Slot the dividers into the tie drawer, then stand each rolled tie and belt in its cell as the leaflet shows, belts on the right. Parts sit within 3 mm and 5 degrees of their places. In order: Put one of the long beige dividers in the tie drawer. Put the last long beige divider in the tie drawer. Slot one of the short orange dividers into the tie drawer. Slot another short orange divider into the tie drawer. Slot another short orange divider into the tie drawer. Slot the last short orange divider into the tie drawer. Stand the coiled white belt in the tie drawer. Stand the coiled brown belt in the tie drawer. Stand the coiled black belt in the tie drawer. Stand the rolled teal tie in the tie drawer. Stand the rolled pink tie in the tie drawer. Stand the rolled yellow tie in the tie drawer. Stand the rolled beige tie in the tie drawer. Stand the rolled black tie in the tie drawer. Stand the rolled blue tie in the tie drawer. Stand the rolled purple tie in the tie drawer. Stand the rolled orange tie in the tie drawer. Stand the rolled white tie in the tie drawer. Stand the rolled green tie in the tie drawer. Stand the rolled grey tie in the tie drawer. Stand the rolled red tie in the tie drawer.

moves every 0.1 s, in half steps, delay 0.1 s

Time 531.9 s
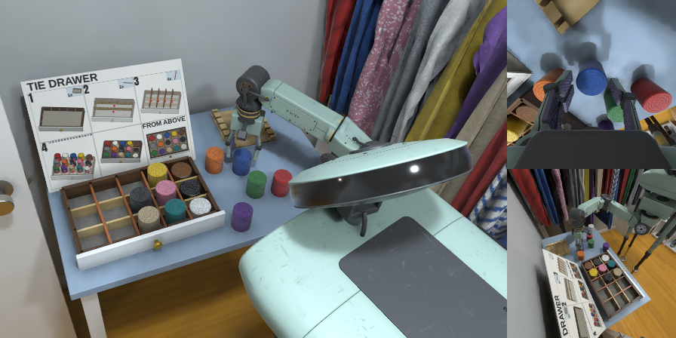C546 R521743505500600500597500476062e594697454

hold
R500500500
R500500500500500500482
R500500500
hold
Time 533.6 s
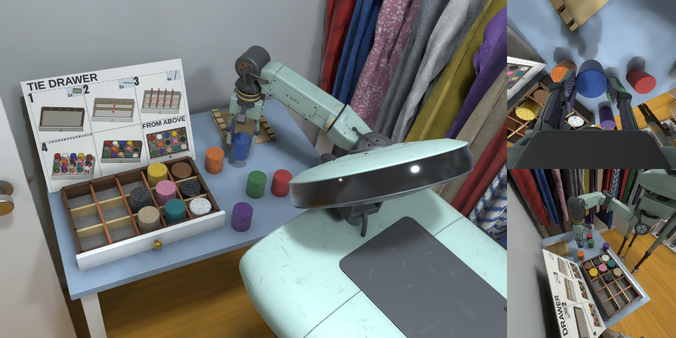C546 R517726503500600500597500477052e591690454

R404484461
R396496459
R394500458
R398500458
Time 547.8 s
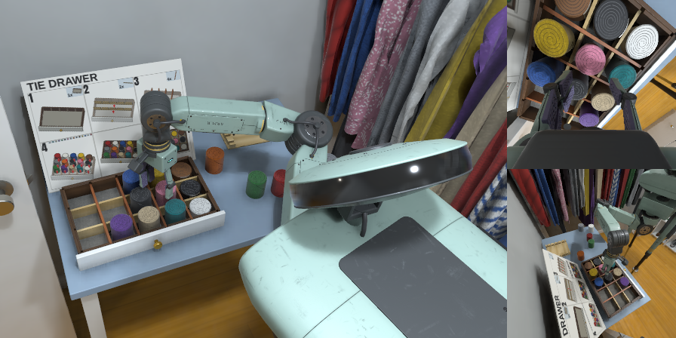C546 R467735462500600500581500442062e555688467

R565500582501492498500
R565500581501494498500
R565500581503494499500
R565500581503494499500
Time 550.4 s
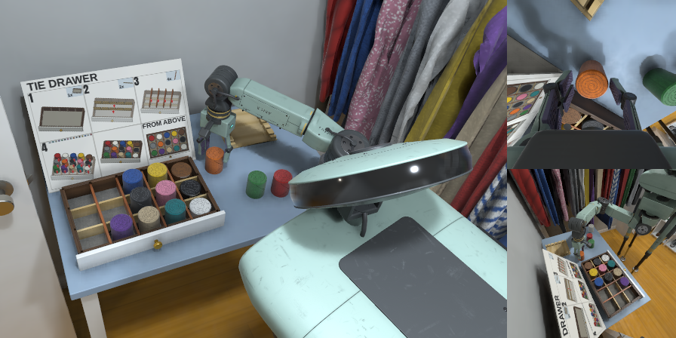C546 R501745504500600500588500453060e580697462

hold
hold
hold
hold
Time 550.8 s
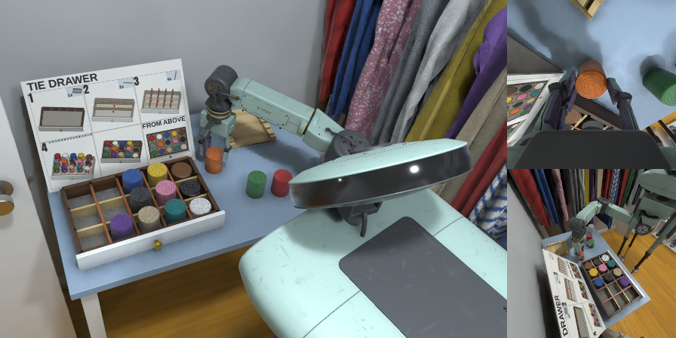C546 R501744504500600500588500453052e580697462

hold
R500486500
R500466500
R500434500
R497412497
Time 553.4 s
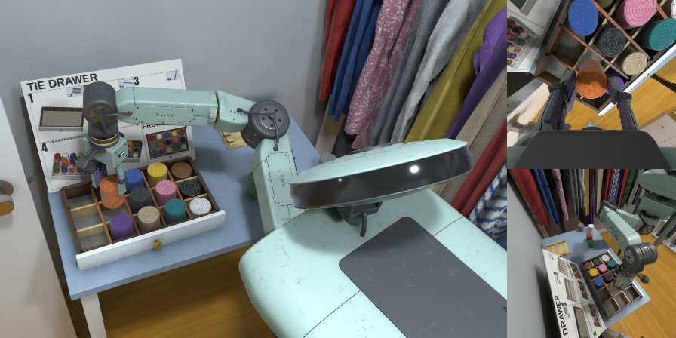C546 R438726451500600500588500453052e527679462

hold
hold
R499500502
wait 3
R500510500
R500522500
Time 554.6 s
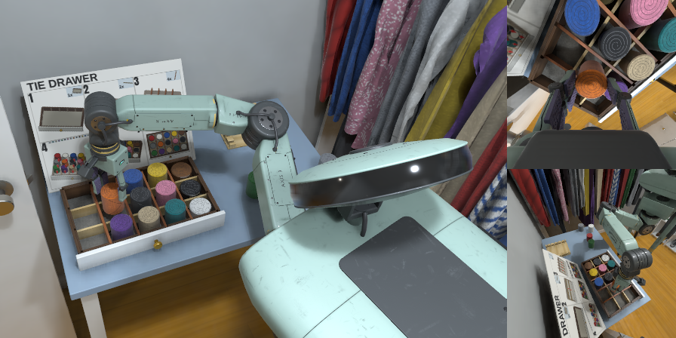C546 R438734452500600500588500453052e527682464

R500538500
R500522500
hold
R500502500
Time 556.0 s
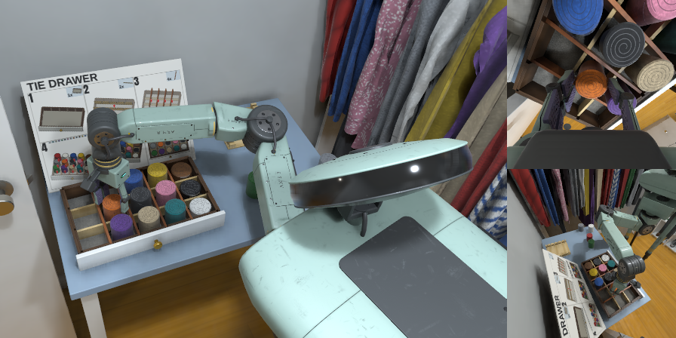C546 R438743451500600500588500453057e528686465

R512442503
R528430506500500500505
R562448512
R594478519
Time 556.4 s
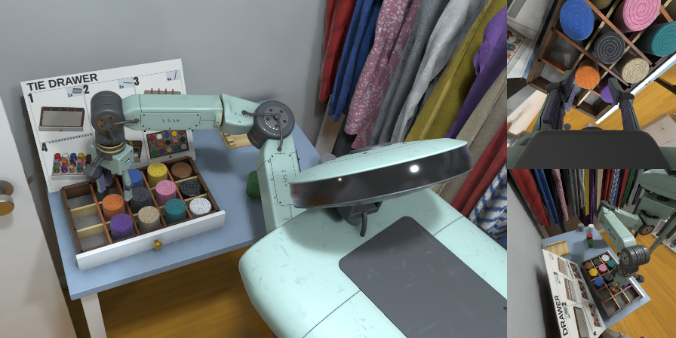C546 R442730452499600500588501453059e530681464

R611496526
R615500526
R614502523
R616502524
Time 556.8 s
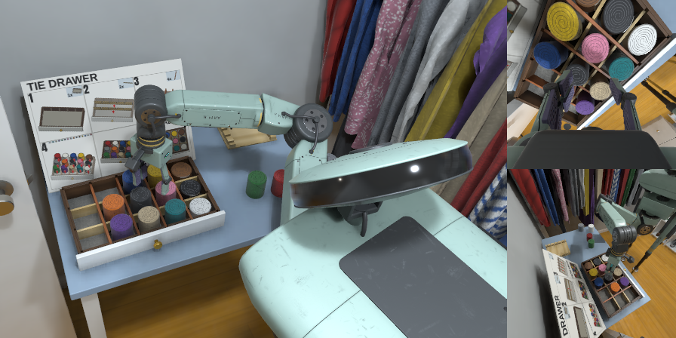C546 R466729457499600500588501453062e552681464

R616502524
R616502524
R616502524
R612502524
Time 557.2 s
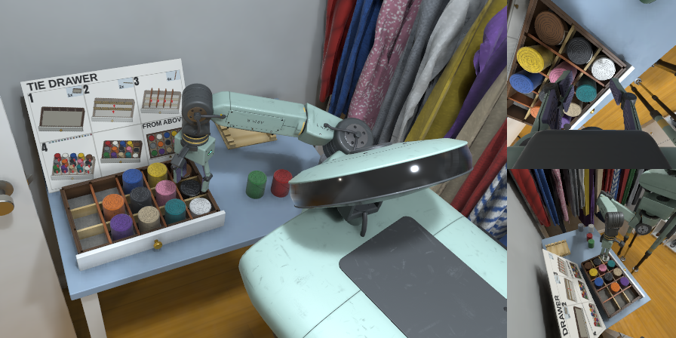C546 R490729462499600500588501453062e577685460

R613502525499502497500
R613500525e591504435
R612500524e588490423
R614500523e579498423
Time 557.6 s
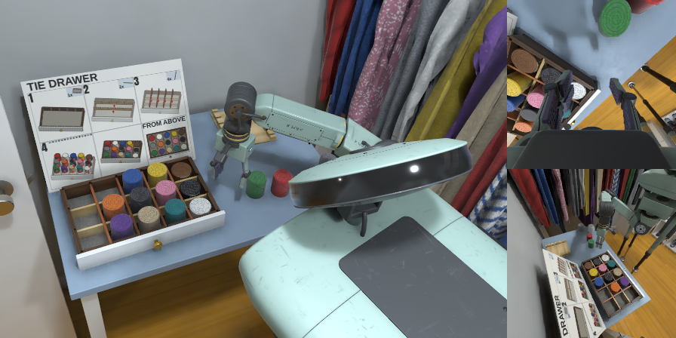C546 R514729468499600500588501452062e598690449

R612502522e572494418
R612502524e563500420
R614500523e554508425
R614500523e547500422
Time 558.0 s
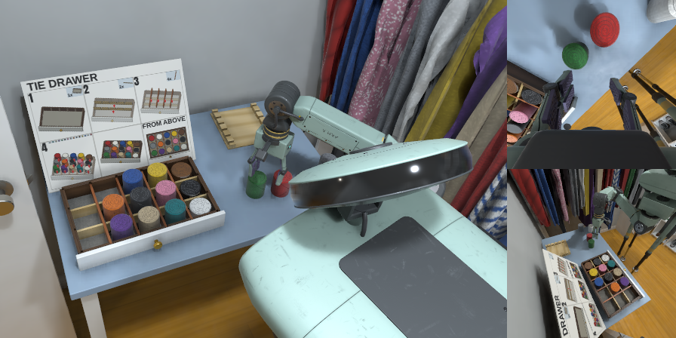C546 R539729473499600500588501452062e614689431

R612500524e538496427
R610500523e528488431
R612502524e524490434
R608502523e520502448
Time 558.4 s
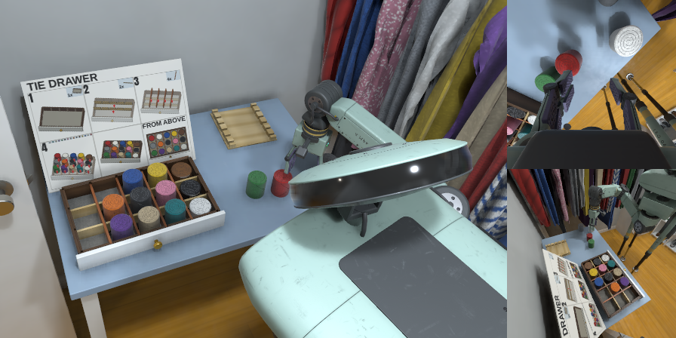C546 R563729478499600500588500452062e623689415

R593504521e515510465
R577510518
R548524510
R528538506
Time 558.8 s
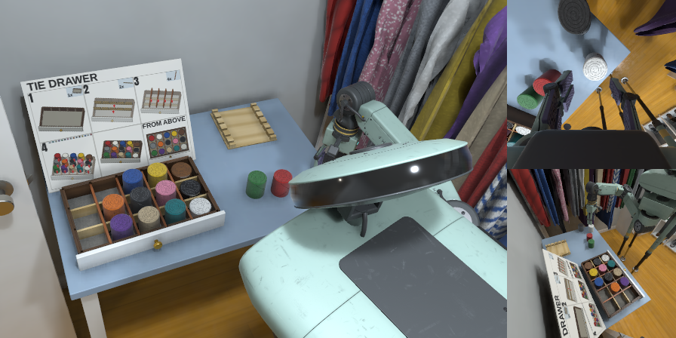C546 R582731482499600500588501452062e626691407

R510540502
R501534503
R497518501
R498506499
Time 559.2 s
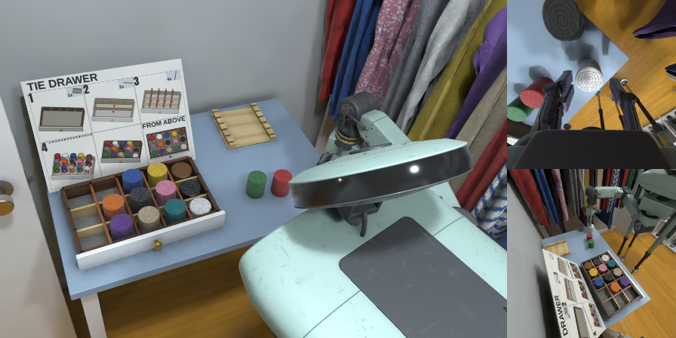C546 R584739482500600500588500452062e628695405

hold
R500500500
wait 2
R494510499
R490522498500498500500
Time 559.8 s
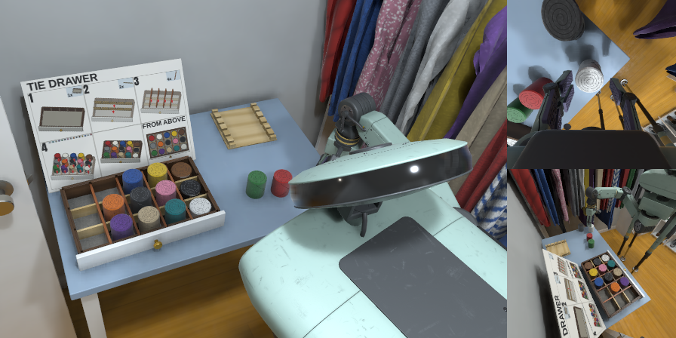C546 R584739482500600500588500452062e628696405

R494528499
R498526499
R500516500
R500506500
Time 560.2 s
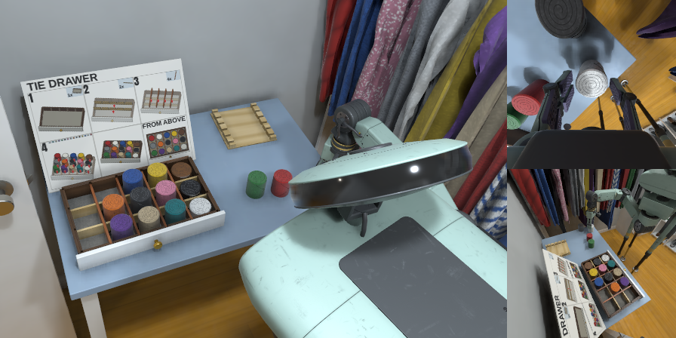C546 R583744482500600500588500453062e629698406

hold
R500500500500500500482
hold
hold
hold
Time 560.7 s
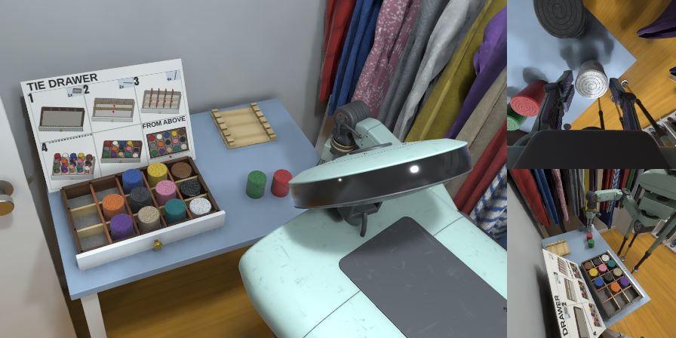C546 R583745482500600500588500453058e629699406

hold
hold
hold
hold
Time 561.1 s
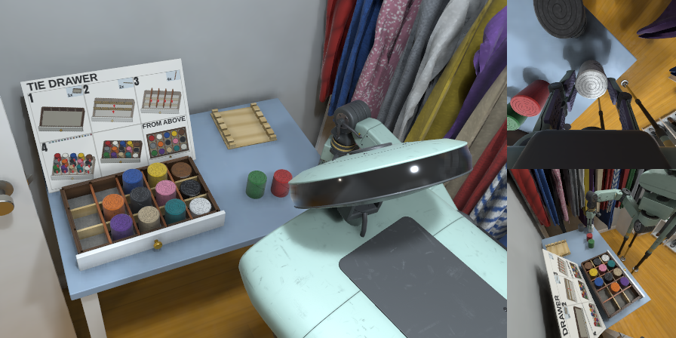C546 R583745482500600500588500453052e629699406

R500486500
R500466500
R500436500
R496416500
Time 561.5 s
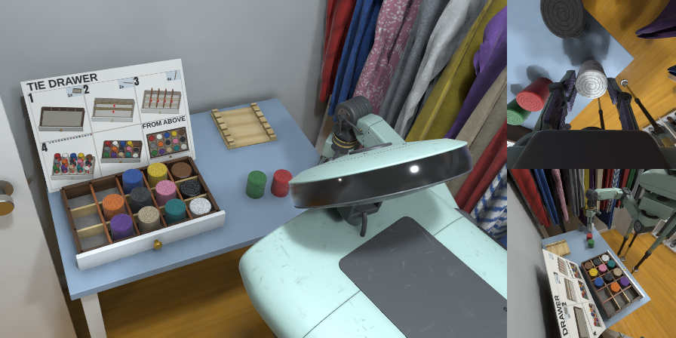C546 R583740482500600500588500453052e628697406

R468412497
R440430494
R413458491
R397484490e472464540
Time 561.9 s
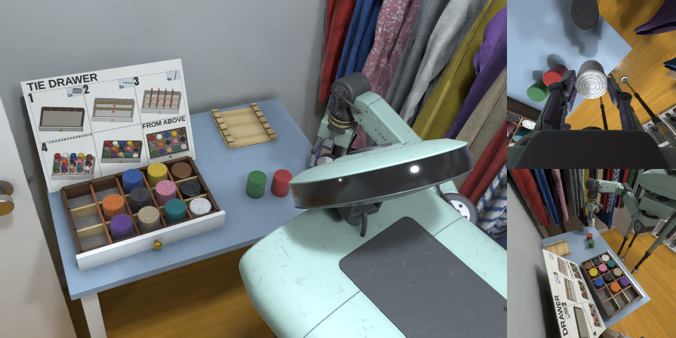C546 R574723481500600500588500453052e625688409

R391496490
R389500489e466486557
R389502489e465506570
R391502490e459500569
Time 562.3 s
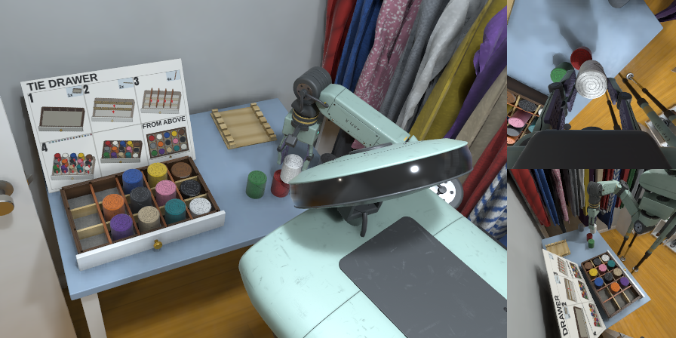C546 R550722479501600500588499453052e618682420

R389500489e449488567
R389500489e443502576
R389500489e436504577
R388500491
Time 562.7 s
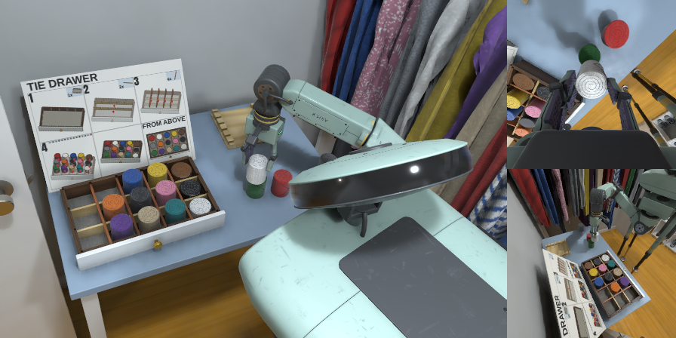C546 R526722476500600500588500453052e607681435

R389500489
R387500488
R391500490e414504559
R389500489e407510558
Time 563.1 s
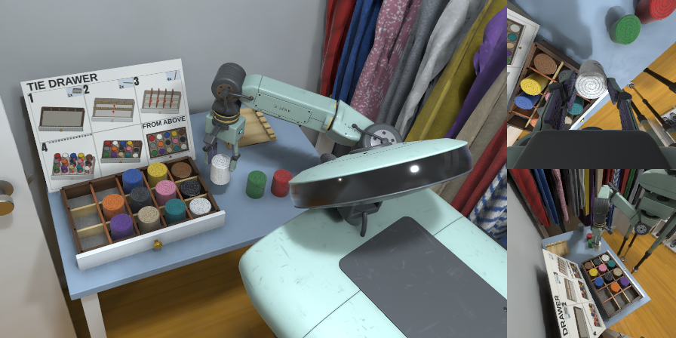C546 R502722474501600500588499453052e590677449

R387500490e404498546
R391500490e402490534
R389498489e396514540
R391500490e396520534
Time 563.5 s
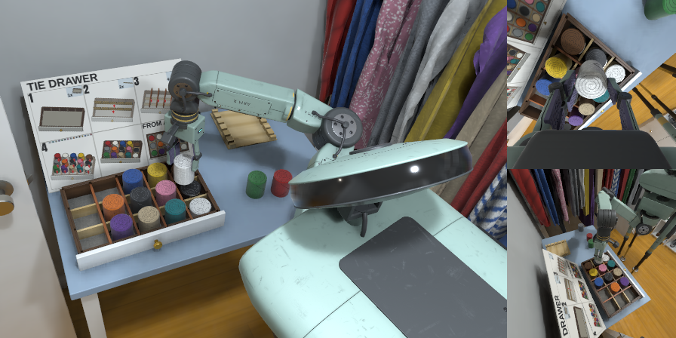C546 R478722472501600500588499453052e568678459

R388502491
R391500490
R391498490
R391500490
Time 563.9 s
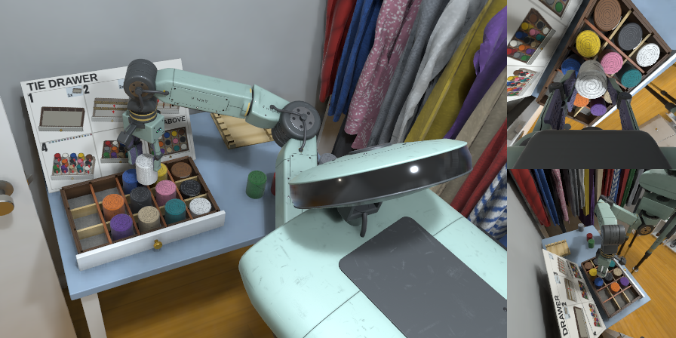C546 R454722469501600499588499453052e545680464

R399506491
R410510492
R439516495
R470518500
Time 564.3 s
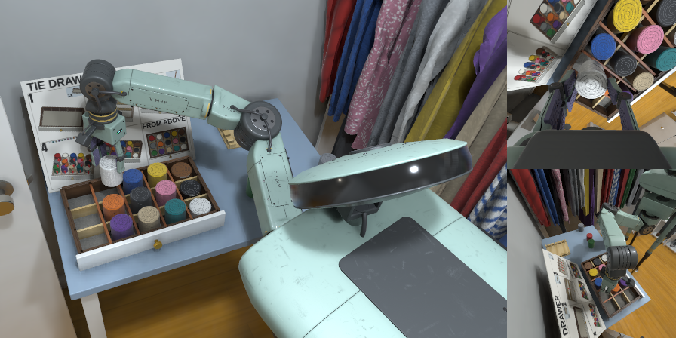C546 R433724467501600499588499453052e523681462

R488512503
hold
hold
R502500501500502500500
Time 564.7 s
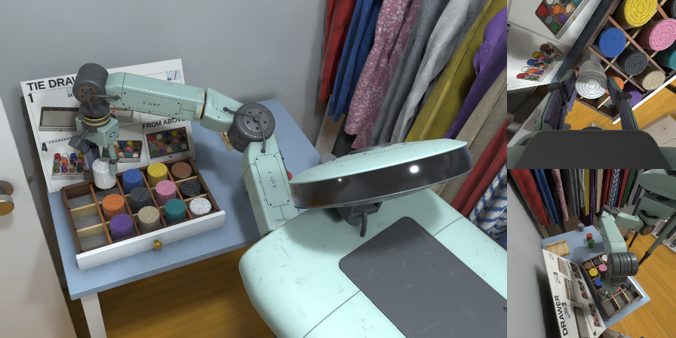C546 R431726467500600500588500453052e519682462

hold
hold
R500508500
R500522500
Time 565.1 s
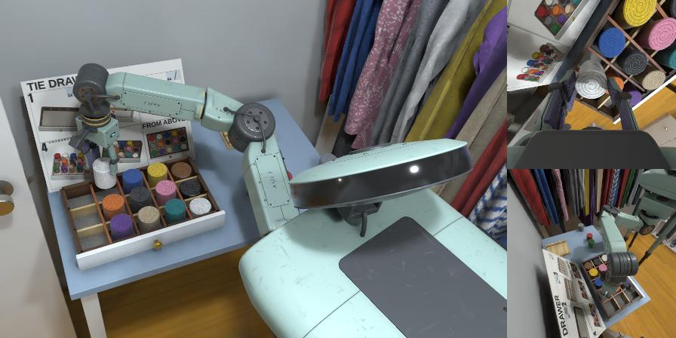C546 R431726467500600500588500452052e519682462

R502542501
R502556501
R500560500
R498554499
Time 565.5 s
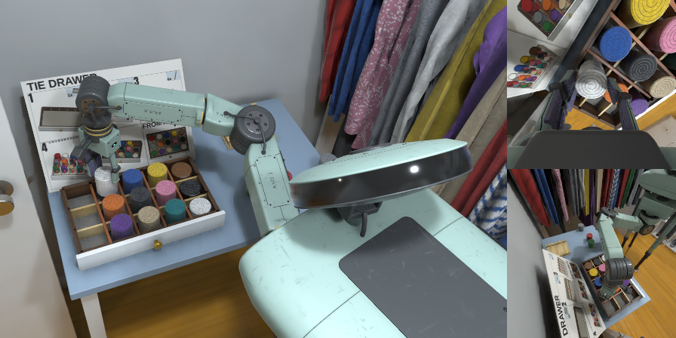C546 R431736467500600500588500452052e520686464

R500538500
R500520500
R500510500
hold
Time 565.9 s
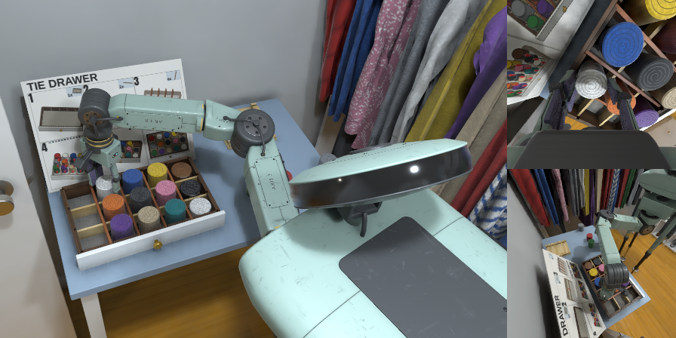C546 R431743467500600500588500452052e521690465

hold
R500500500500500500514
R500500500500500500505
hold
hold
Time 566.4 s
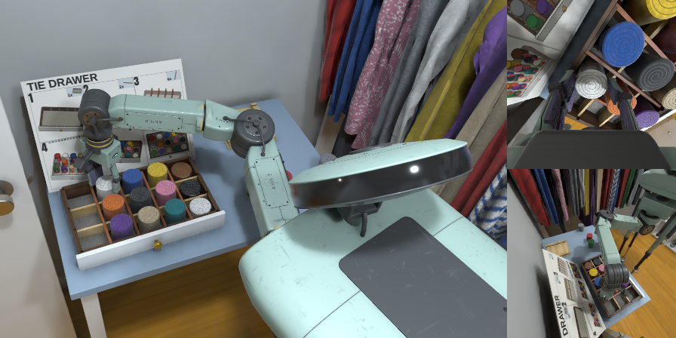C546 R431743467500600500588500452056e521690465

hold
hold
R500486500
R502470501
R506444501
